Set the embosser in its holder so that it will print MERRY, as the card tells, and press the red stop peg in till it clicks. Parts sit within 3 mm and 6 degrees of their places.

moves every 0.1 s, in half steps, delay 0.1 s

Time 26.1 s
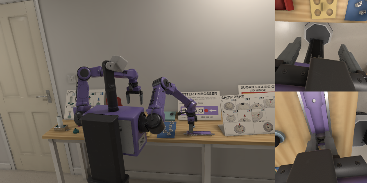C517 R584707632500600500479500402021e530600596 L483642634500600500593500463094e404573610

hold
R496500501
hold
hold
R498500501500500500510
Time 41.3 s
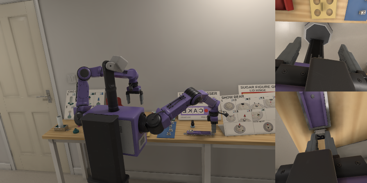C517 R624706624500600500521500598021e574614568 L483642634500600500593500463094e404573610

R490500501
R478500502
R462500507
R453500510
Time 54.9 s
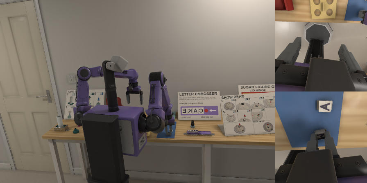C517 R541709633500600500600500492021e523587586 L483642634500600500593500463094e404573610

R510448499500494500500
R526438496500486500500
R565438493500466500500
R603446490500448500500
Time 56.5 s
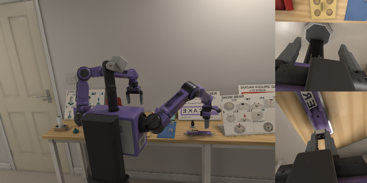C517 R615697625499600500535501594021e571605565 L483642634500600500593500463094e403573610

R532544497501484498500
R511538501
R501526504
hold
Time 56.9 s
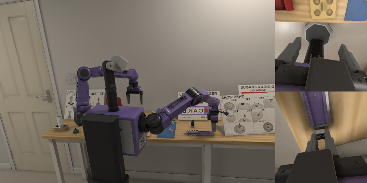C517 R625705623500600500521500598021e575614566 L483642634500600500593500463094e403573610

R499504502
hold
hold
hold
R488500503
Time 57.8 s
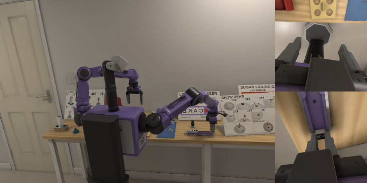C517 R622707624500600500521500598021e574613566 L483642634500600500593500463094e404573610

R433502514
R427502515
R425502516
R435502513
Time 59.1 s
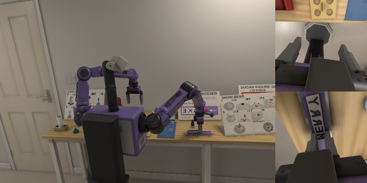C517 R601707629500600500521500598021e568603568 L483642634500600500593500463094e404573610

R500500500
hold
R502490499
R500476500
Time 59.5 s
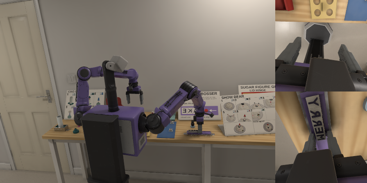C517 R600707629500600500521500598031e568603568 L483642634500600500593500463094e404573610

R500446500
R500412500
R500380500
R500360500
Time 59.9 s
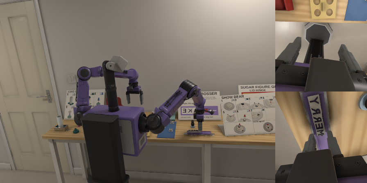C517 R601700629500600500521500598031e567600566 L483642634500600500593500463094e404573610

R498368501
R500394500
R500434500
R500468500
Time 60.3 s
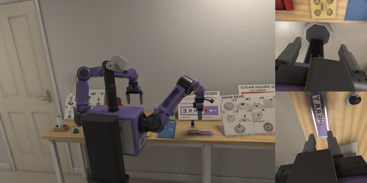C517 R600678629501600501521499598031e563592560 L483641634500600500593500463094e404573610

hold
hold
hold
B500500499
B503500493
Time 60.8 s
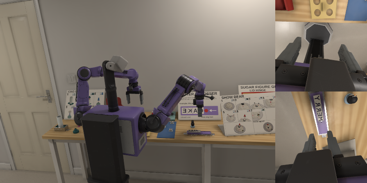C517 R600674629500600500521500598031e562591559 L483642634500600500593500463094e404573610

B509500480
R502500499 B515500464
L505502503 B521499450
R506504498 B526499438
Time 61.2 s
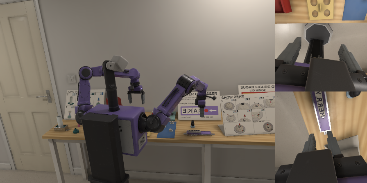C517 R605673624500600500525500597031e564591557 L488641635500600500591500459094e408573615

B530498429
R503502497500502500500 L504500499 B533498423
R501500498 B535497419
B535497420
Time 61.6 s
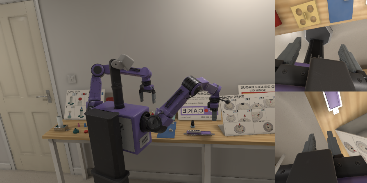C517 R623674603500600500543500590031e569591545 L510642636500600500582500443094e427573632

B533498423
B530498431
B527498438
L496498499 B522499448
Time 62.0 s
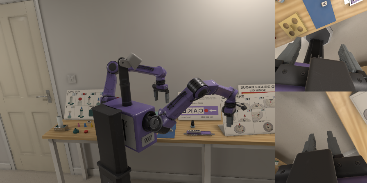C517 R638674577500600500562500579031e573591531 L535642633500600500568500427094e453573646

R498498501 B516499463
R499498502 L496498501 B509499478
R497496503 L494498502
R495496506500498500500
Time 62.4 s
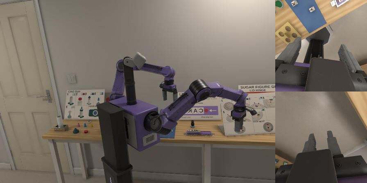C517 R644674562500600500570500571031e574591524 L548642629500600500559500419094e467573652

R497498503 L494500502
R499500502
hold
hold
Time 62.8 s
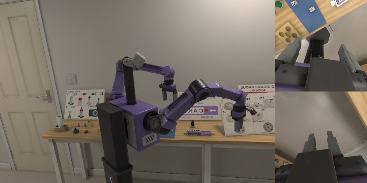C517 R643674562500600500570500572031e574591524 L546641629500600500559500419094e467573652

hold
hold
L497500518501488498460e494502514
L496500543503474497460e486508531
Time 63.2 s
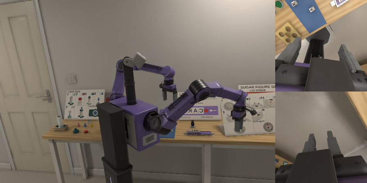C517 R643674562500600500570500572031e574591524 L547642629500600500559500419094e467573652

L490500584505450494460e473516558
L481500620508430493467e463524578
L471500648510412493500e453530587
L464500659512404492500e450526571
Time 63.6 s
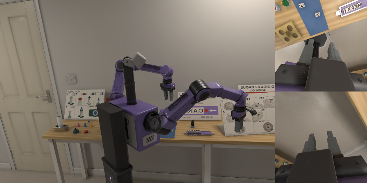C517 R643674562500600500570500572031e574591524 L545642640502600503577500436027e463575660

L458502661513402494500e448524555
L451502658516404497500e452510527
L444502656515408500500e459500504
L438502656515410502500e466492489
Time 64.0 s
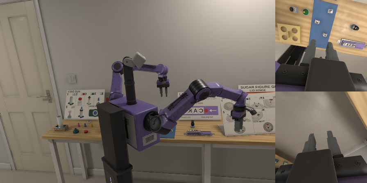C517 R643674562500600500570500572031e574591524 L539642667502599511599499487028e454579671

L430502652514414504500e472492490
L424504650514416504500e480496496
L418506645512420507500e485498500
L411508641511422507500e488502503
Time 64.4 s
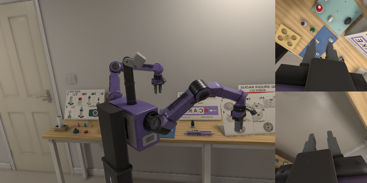C517 R643674562500600500570500572031e574591524 L528643693493598517593500538028e449578670

L405510637511428507500e492506509
L399510630509432508500e491508513
L391514624509438508500e486512517
L385516618507444508500e483514520
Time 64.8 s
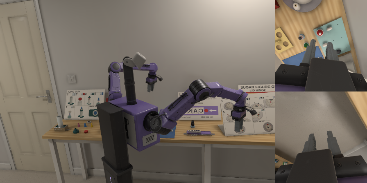C517 R643674562500600500570500572031e574591524 L512645717482597517568500574028e447580672

L376522610507452508500e475518522
L371526599504458507500e484508509
L365530588504466505500e498496492
L361532579504472505500e513486481
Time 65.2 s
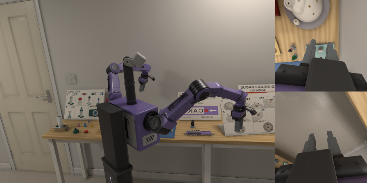C517 R643674562500600500570500572031e574591524 L492648736473596512542500591028e444582675

L358536571504478505500e522486483
L356540564504482505500e528490490
L354548558503486503500e530496497
L355552551503490503500e531504505
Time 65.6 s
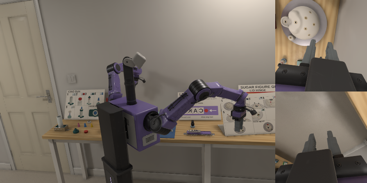C517 R643674562500600500570500572031e574591524 L468655748469595508527501596028e446581673

L355558547e526514517
L358564542502496501500e517522528
L359572540e493532540
L365582536e470540546
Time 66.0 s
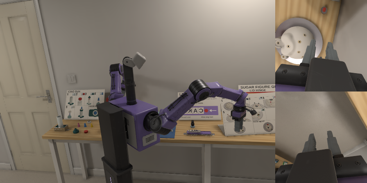C517 R643674562500600500570500572031e574591524 L444665757467594507522500597028e450582675

L374596531502500501500e455548551
L385608528e451558554
L407620523e458564556
L431622520500500500500e468570553
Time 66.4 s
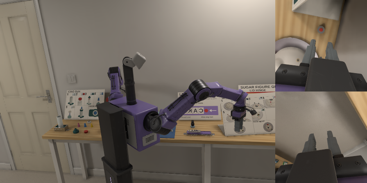C517 R643674562500600500570500572031e574591524 L422681762467594507521500598028e444590684

L461602516e483560542
L482574510e494544529
L495540506e500522513
Le499508504
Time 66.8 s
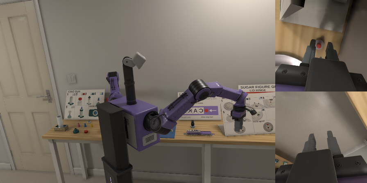C517 R643674562500600500570500572031e574591524 L412700765467594506521501598028e440601692

hold
hold
hold
L503512497
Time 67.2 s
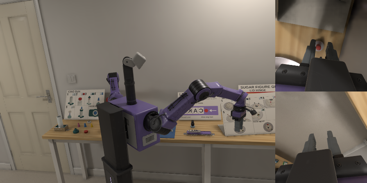C517 R643674562500600500570500572031e574591524 L412702765467594507521500598028e440602693

L504522493
L504528493
L501524496
L499516498
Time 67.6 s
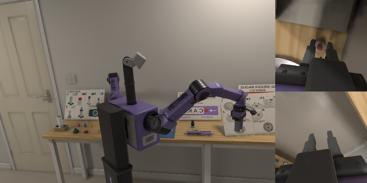C517 R643674562500600500570500572031e574591524 L413705764467594507521500598028e440603693

L500508500
hold
L500500500
hold
L500500500500500500472
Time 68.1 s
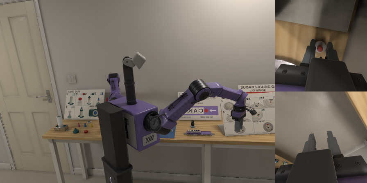C517 R643674562500600500570500572031e574591524 L413707764467594507521500598028e440604694

L500500500
hold
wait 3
L500484500
L500466500
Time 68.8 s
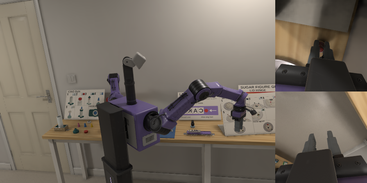C517 R643674562500600500570500572031e574591524 L413707764467594507521500598012e440604694

L502436499
L511416495500502500500e501452468
L537396485500510500500e511434453
L567390474500518500500e522422439
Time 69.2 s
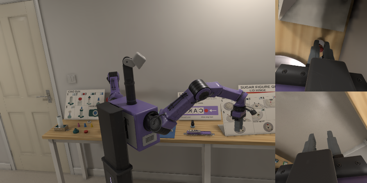C517 R643674562500600500570500572031e574591524 L413698764467594507521500598012e441599691

L599398462500526500500e550420431
L621414452500532500500
L636432445498536501500e570436425
L643446441498540501500e571446423
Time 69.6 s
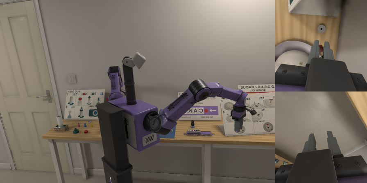C517 R643674562500600500570500572031e574591524 L427681759469594513534499594012e447586680

L644458438498542501500
L646466436498544499500
L647472433498546499500
L648478431498546499500
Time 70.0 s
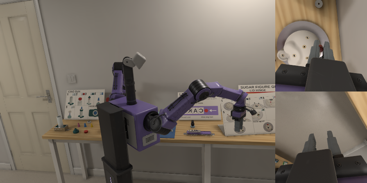C517 R643674562500600500570500572031e574591524 L452672748472594520556499583012e458577666

L650484428500548500500e524478439
L649488425500550500500
L648492423499552498500
L647496419498554499500
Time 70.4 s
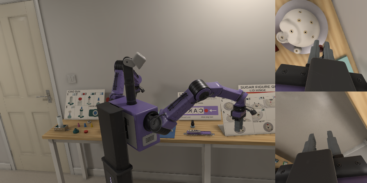C517 R643674562500600500570500572031e574591524 L477669737478594527576500564012e463573655

L646500417498556499500
L645504413498556499500e516496470
L643508412499558498500e514498477
L642510408499560498500e516500483
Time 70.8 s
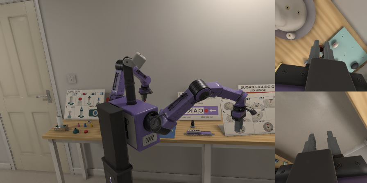C517 R643674562500600500570500572031e574591524 L501668723487594532593500537012e467572647

L639514405499564498500e519504488
L637516401498566501500e519506501
L637518399498568501500e521508508
L636518395498568499500e526512511
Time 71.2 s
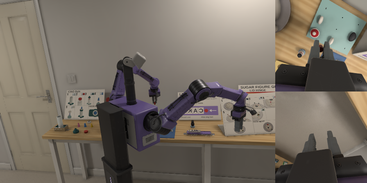C517 R643674562500600500570500572031e574591524 L525670707499594535600500502012e470572644

L633522392499570498500e533514511
L630524389499572498500
L629526387499574498500
L627528385498574499500
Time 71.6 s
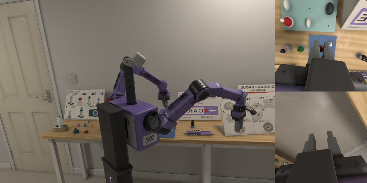C517 R643674562500600500570500572031e574591524 L547673689512594532593501462012e476574646

L626530383498576499500
L623532380498576499500
L620534379499578498500
L618534377499578496500e567558528
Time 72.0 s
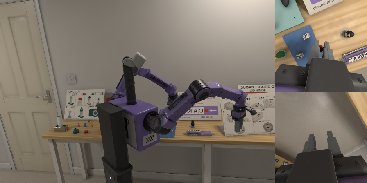C517 R643674562500600500570500572031e574591524 L568678670524594524568501427012e485580648

L615538376499580496500
L613540375498580499500
L609546376498580499500
L606550379498578499500
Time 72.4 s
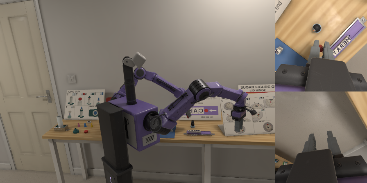C517 R643674562500600500570500572031e574591524 L588684649532594510528501404012e497591652

L591560394499568496500
L574566411499556496500
L546562445499536496500
L523550472
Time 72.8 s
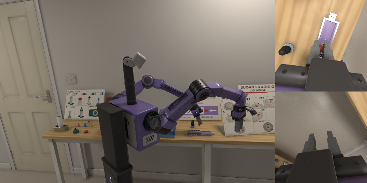C517 R643674562500600500570500572031e574591524 L604694631533594496487501401012e510608651

L508530491
hold
L500504500
hold
